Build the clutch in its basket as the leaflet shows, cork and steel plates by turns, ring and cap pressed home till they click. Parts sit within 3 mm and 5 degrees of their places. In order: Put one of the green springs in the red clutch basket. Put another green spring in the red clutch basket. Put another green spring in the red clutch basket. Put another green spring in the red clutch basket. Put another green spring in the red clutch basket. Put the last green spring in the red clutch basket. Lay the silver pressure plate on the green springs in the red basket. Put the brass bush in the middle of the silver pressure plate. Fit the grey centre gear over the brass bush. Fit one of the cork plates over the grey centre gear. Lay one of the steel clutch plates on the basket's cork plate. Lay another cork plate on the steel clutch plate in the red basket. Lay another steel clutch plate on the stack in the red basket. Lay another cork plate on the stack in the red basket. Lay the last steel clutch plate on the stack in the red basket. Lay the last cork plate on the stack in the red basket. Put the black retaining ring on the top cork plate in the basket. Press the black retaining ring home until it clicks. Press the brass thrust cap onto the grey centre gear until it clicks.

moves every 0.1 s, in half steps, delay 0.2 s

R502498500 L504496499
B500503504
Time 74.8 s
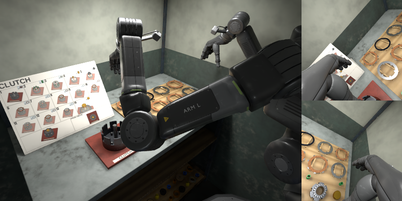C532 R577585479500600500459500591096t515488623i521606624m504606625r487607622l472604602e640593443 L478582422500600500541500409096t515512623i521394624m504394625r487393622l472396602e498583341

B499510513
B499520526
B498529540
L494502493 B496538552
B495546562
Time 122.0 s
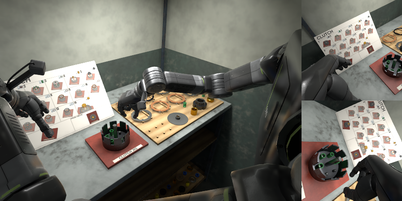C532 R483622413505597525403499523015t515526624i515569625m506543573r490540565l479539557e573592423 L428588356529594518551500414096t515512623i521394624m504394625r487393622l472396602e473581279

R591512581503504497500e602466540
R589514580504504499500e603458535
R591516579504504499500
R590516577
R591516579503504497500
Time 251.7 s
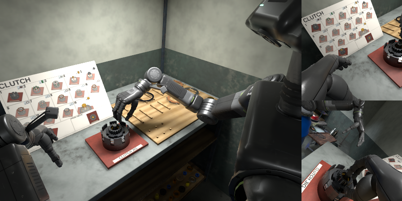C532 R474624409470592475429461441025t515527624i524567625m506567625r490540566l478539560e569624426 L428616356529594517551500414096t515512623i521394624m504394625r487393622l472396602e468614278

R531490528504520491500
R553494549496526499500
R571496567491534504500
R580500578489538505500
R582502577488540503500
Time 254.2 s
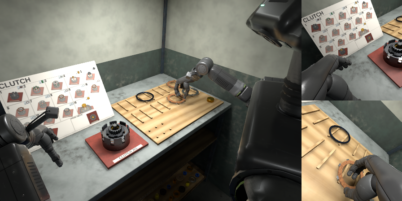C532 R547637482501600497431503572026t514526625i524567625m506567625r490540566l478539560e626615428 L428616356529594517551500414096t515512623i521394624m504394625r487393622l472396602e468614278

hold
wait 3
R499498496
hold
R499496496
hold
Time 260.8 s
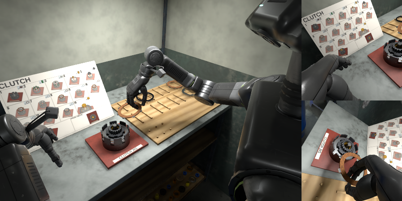C532 R489618425517598511411520459015t515532624i523563625m506563625r490543555l478542551e565607437 L428616356529594517551500414096t515512623i521394624m504394625r487393622l472396602e468614278

R451502450499470496500
R467512465500480498500
R483524481500490500500
R496526493
hold
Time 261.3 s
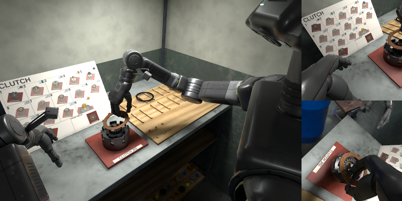C532 R475619411517597516427524436015t515532624i523563625m506563625r490543555l478542551e550602431 L428616356529594517551500414096t515512623i521394624m504394625r487393622l472396602e468614278

hold
hold
hold
hold
hold
R502498501
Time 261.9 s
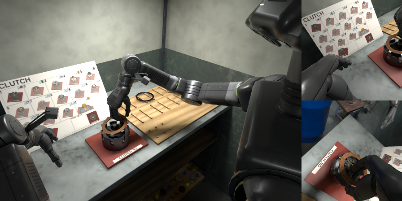C532 R475622410517597516428523435015t515532624i523563625m506563625r490543555l478542551e550604430 L428616356530594517551500414096t515512623i521394624m504394625r487393622l472396602e468614278

hold
hold
Ri500495499
hold
hold
R504502499500500502500
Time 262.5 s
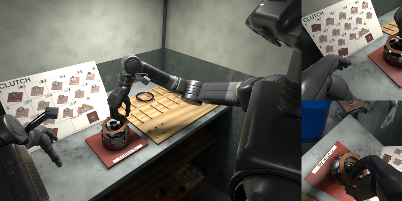C532 R475622411517597516428523435015t515532624i524563625m506563625r490543555l478542551e550604430 L428616356530594517551500414096t515512623i521394624m504394625r487393622l472396602e468614278

R504508499501500504500
R504514499
R504514499t500509498i500496499m500493497
Rt500503499i500499499m500498499
Rt500499500i500501500m500501500
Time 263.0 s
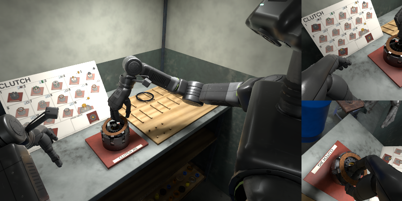C532 R475625411515597517427522435015t515532624i524563625m506563625r490543555l478542551e551605430 L428616356529594517551500414096t515512623i521394624m504394625r487393622l472396602e468614278

Rt500499500i500502500
Rt500498500i500502500m500502500
Rt500498500i500503500m500502500
Rt500497500i500503500m500503500
Ri500501500r500498504l501498504
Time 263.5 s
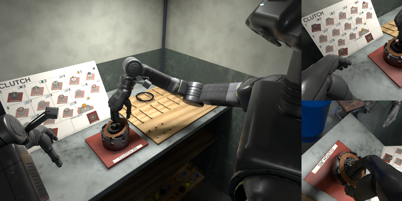C532 R475625411515597517427523435020t514530624i524565625m506565626r490543555l478542551e552606430 L428616356529594517551500414096t515512623i521394624m504394625r487393622l472396602e468614278

Rt501498500l500499503
Rr500498507l501498506
hold
Rt500499500r500500503l500500503
Rr500500502l500500502
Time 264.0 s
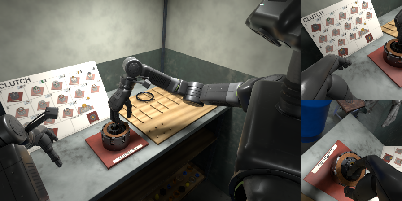C532 R475625411515597517427522435025t515527624i524567625m507567626r490541561l478540556e552606430 L428616356530594517551500414096t515512623i521394624m504394625r487393622l472396602e468614278

Rr500500502l500500502
R502498500r500500502
Rr500500502
R502498501497500503500
R502498501493500506500r500499501
R505500503488500511500
R507500503484500518500
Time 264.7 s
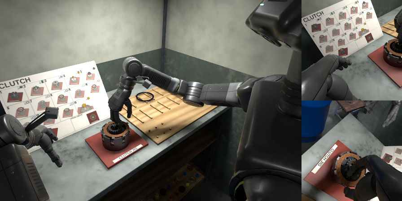C532 R475625411515598516427522435026t515526624i524567625m507567626r490541565l478539559e552606430 L428616356530594517551500414096t515512623i521394624m504394625r487393622l472396602e468614278

R509502504479502523500
R510502506475502524500
R510504506473500527500
R508504506473500527500
R507504504475502526500
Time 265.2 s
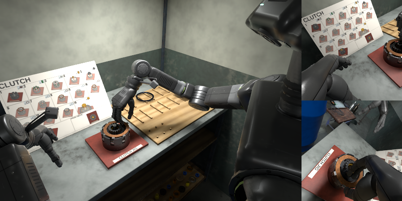C532 R476626411499600501425500434026t515526624i524567625m507567626r490540566l478539559e561612431 L428616356530594517551500414096t515512623i521394624m504394625r487393622l472396602e468614278

R507504504478502522500
R507504504482500519500
R507506503482500521500
R506508501482500521500
R506506499487500515500
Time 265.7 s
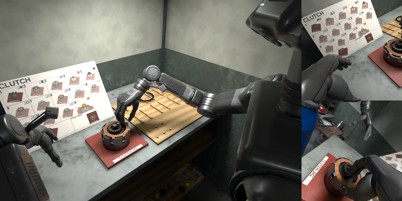C532 R476627412479596481428472437026t515526624i524567625m507567626r490540566l478539559e571621430 L428616356529594517551500414096t515512623i521394624m504394625r487393622l472396602e468614278

R501502498492500510500
R496500493
R492500492
R490498492
R492498494
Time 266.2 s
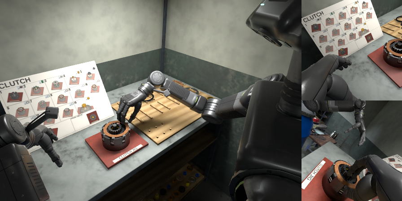C532 R476629411468590472432457441026t515526624i524567625m507567626r490540566l478539559e575626427 L428616356529594517551500414096t515512623i521394624m504394625r487393622l472396602e468614278

hold
hold
hold
R502482500501500498500
R500468498503502495500
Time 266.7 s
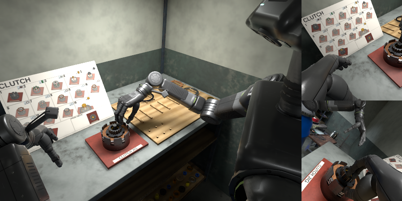C532 R475629410468590472432457441026t515526624i524567625m507567626r490540566l478539559e574626426 L428616356529594517551500414096t515512623i521394624m504394625r487393622l472396602e468614278

R500462498509506488500
R499472496516510480500
R500478498518510479500
R504484501513512485500t500503500i500498500m500497500
R523488519506518490500t500504499i499499500m500498499
